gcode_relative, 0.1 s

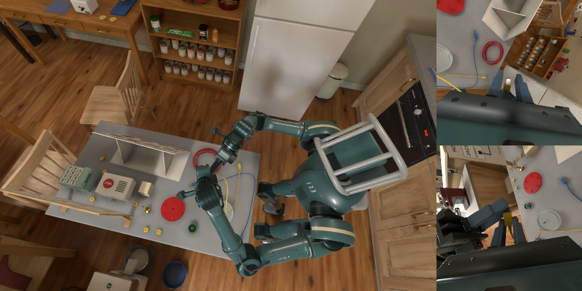R 516 74 371, 43 58 -69, -11 -73 -68, 15. L 552 83 367, 25 -64 -73, 24 -69 69, 26. Base. Camera 463 384 1151, 5 -48 -88, -98 -17 4

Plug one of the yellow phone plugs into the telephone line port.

T1 G91 G1 X0.0 Y0.0 Z0.0 A0.0 B0.0 C0.0 S0.0
T2 G91 G1 X-4.0 Y6.1 Z6.1
